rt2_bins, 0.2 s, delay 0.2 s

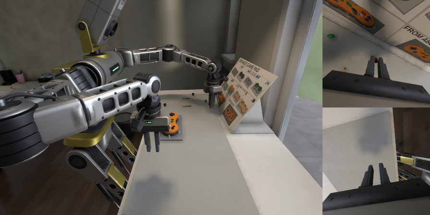R 292 -277 122, 0 0 -100, -100 1 0, 17. L 560 179 55, 0 0 -100, 25 -97 0, 10. Base. Camera 375 -712 470, -10 90 -43, 99 8 -7

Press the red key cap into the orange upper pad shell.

0 128 128 128 128 128 128 215 103 102 137 128 129 136 254 128 128 128
